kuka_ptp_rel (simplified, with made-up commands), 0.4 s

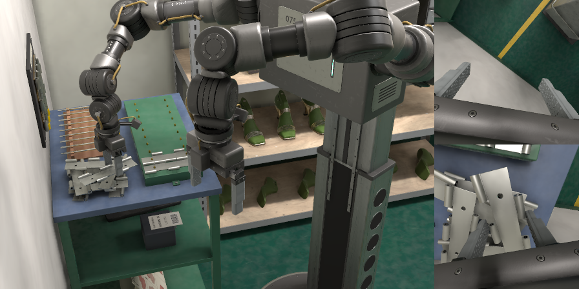R joints 71 59 -102 90 -61 -9 123, 457 -469 75, 0 0 -100, 7 100 0, 60. L joints 121 14 -123 79 -72 35 151, 601 186 415, 0 0 -100, 0 100 0, 110. Torso joints 883. Base. Camera 1184 882 1105, -54 -64 -54, -75 66 -2

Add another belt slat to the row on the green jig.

R: PTP_REL {A1 1.16, A2 6.28, A3 -5.41, A4 10.10, A5 3.47, A6 -3.42, A7 -41.15}
R: GRIP(47.6)
L: PTP_REL {A1 -0.05, A2 -0.01, A3 -0.10, A4 -0.19, A5 0.02, A6 0.08, A7 -0.17}
